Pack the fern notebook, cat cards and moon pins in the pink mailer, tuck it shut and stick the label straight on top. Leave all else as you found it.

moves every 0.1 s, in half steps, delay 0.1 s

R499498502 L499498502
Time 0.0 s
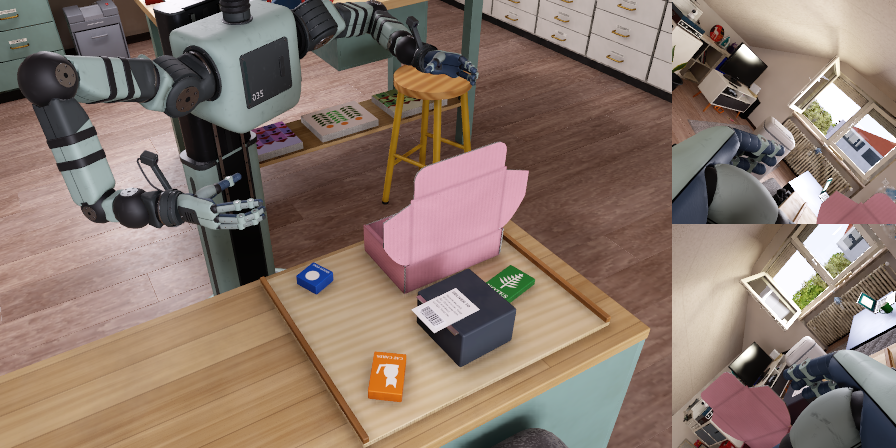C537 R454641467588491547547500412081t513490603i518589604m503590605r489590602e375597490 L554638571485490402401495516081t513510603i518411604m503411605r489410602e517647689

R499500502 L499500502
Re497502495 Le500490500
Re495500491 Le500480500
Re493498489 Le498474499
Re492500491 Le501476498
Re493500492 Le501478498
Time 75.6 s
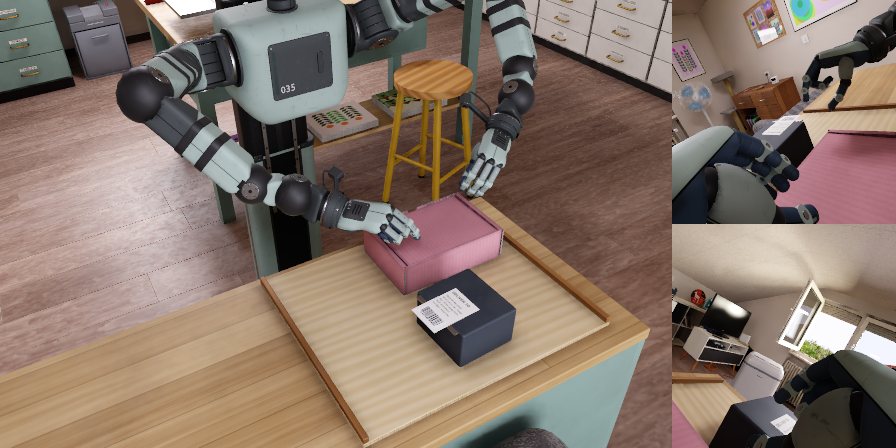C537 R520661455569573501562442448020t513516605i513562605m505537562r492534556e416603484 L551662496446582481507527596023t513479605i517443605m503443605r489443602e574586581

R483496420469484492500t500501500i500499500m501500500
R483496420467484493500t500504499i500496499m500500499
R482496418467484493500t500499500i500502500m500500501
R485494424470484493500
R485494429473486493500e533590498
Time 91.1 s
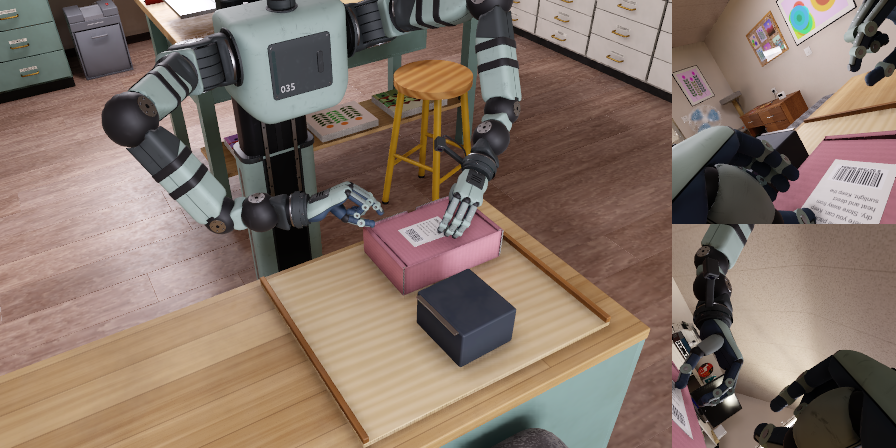C537 R508660472584552482554417513006t512526604i513553606m506536562r492534555e407613483 L539673478451582469509539591023t509479604i517443605m503443605r489443602e570597563

L453514477t498505501
L456514479t500505501
L467514488t502506501
Lt503507502
Lt503507502
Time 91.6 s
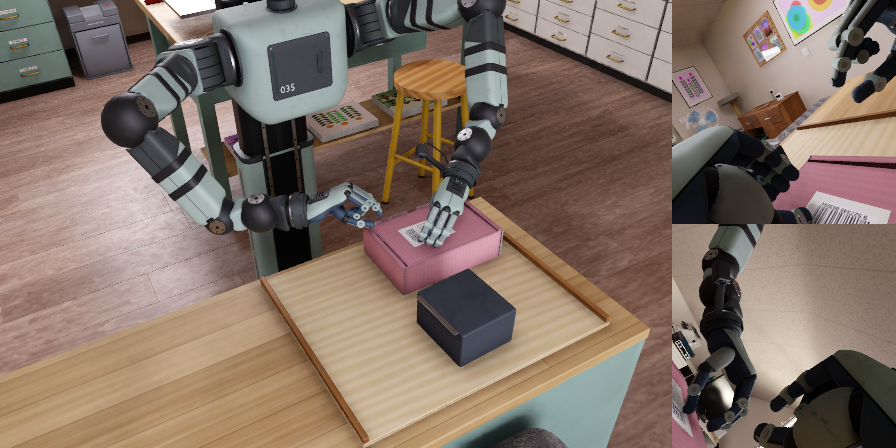C537 R507661471584552482554417513006t512526604i513553606m506536562r492534555e407613483 L530674473452582470509539591021t508477604i517443605m503443605r489443602e565597557

Lt503508502
Lt503508502
Lt503509502
R497500500 Lt503509501
Lt503510501
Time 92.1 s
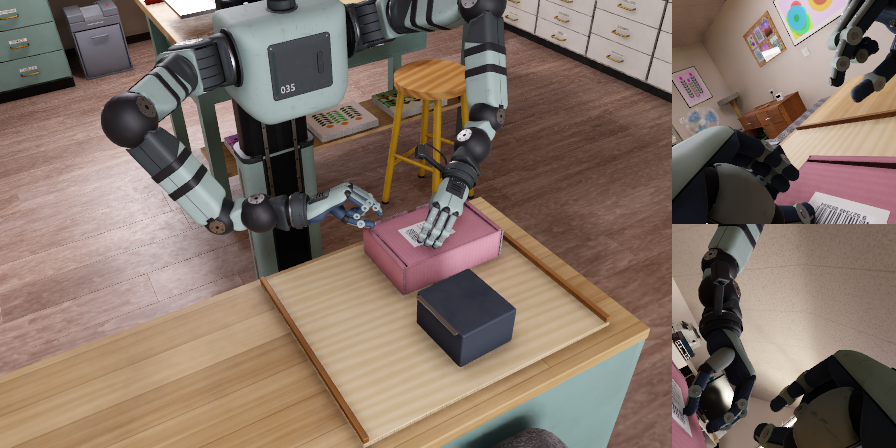C537 R507660471584552482554417513006t512526604i513553606m506536562r492534555e407613483 L530674473452582469509540591020t512476605i517443605m503443605r489443602e565597557

hold
Lt501510501
Lt500510501
hold
R499494501t500497500i500502499 L499496507t499514501i500497500m500497500r500497500
R499486501t500493500i500506499 L504474510t499519501i500493500m500493500r500493500
R493482504t500490500i500509500 L521456521t498521499i500490500m500490500r500490500
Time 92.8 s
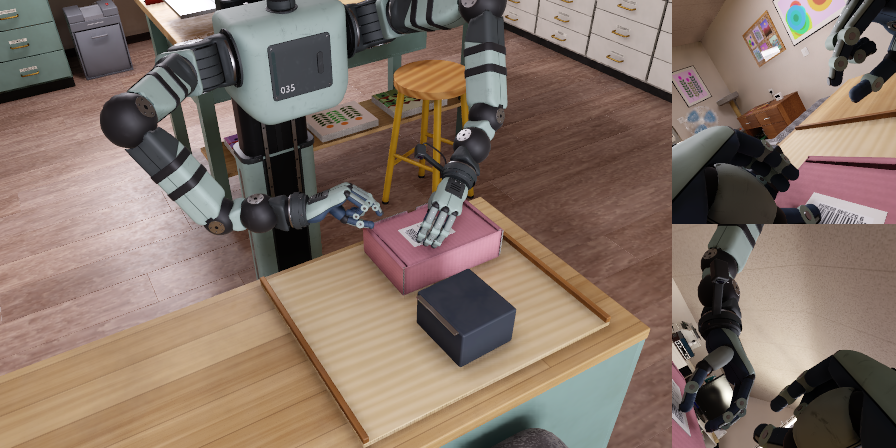C537 R507660471584552482554417513007t512525604i513554605m506536563r492534555e407613483 L530673473452582470509539592029t514484605i517442605m503442605r489441602e565597557

R487482510t500489500i500511500 L549450542t499508499i500491500m500491500r500491500
R485486513 L571456559t499498500
R485488513i500504500 L581462565500500500500t500493500
R483490512 L583464567t500494500
R482492513 L581464565
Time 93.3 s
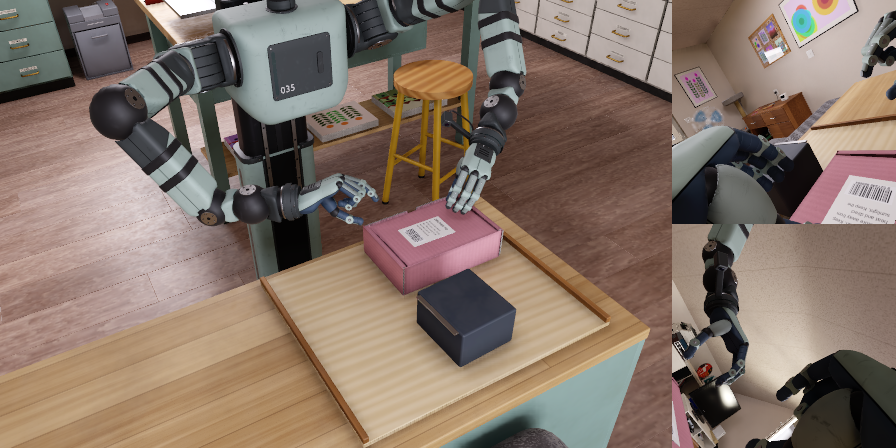C537 R504656473584552482554417513025t512513604i513565605m506536563r492534555e403610484 L546662486452582469509539592048t513492605i518432605m503432605r489431602e571589571

R480490512 L580464564
R480490512 L580462564501500499500t500499500
R485492510 L566470553
R492496506 L533484529
hold
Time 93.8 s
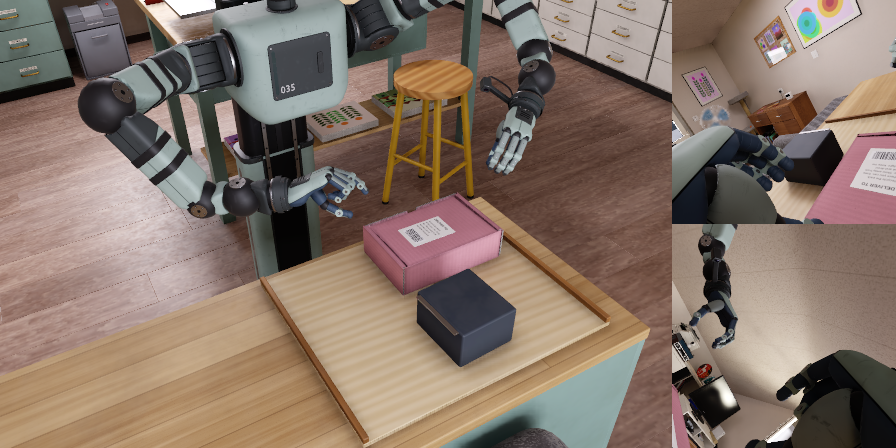C537 R500654476584552482554417513025t512513604i513565605m506536563r492534555e398608486 L565654501452582470509539592046t513490604i518432605m503432605r489431602e576585590

hold
hold
hold
hold
R499498504
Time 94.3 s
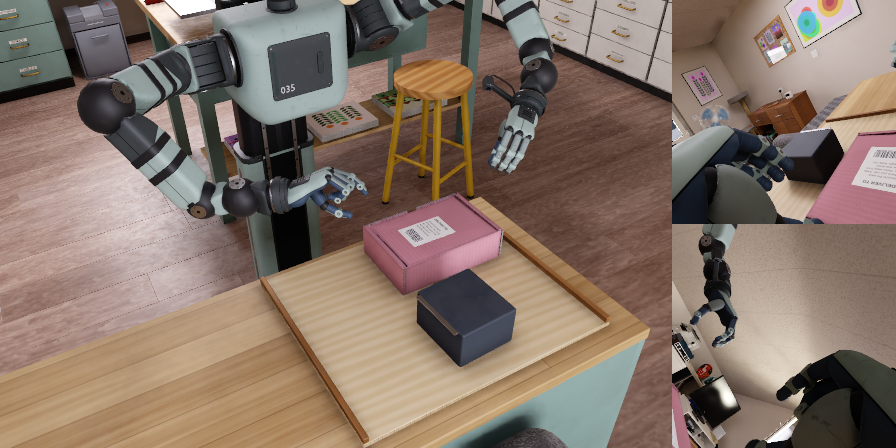C537 R500654475584552482554417513025t512513604i513565605m506536563r492534555e398608486 L565653501452582470509539592045t513490604i518432605m503432605r489431602e576585590

R499498504
hold
hold
hold
hold
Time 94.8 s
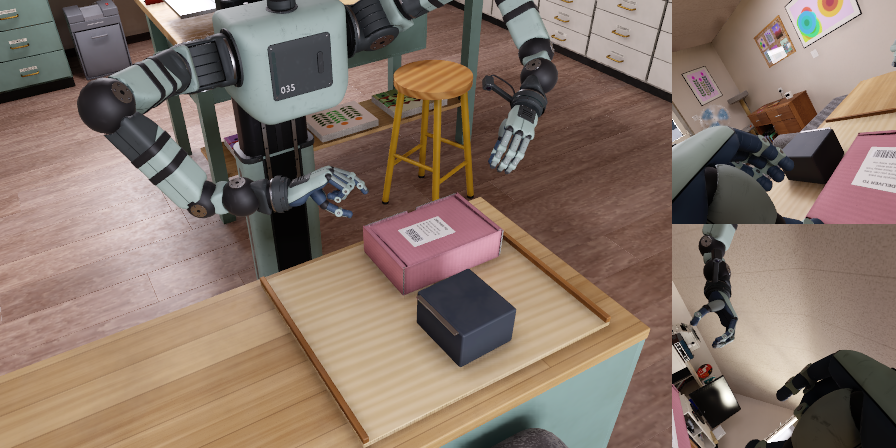C537 R500654476584552482554417513025t512513604i513565605m506536563r492534555e398608486 L565653501452582470509539592045t513490604i518432605m503432605r489431602e576585590

hold
hold
hold
hold
hold
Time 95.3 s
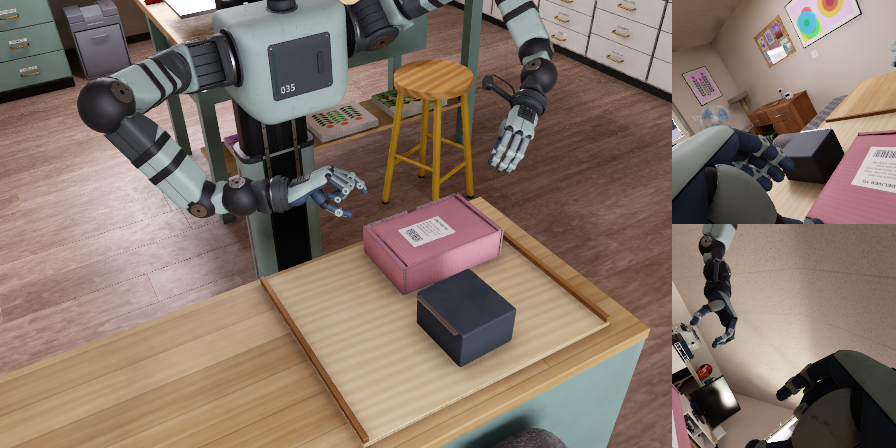C537 R500654476584552482554417513025t512513604i513565605m506536563r492534555e398608486 L565653501452582470509539592045t513490604i518432605m503432605r489431602e576585590

done
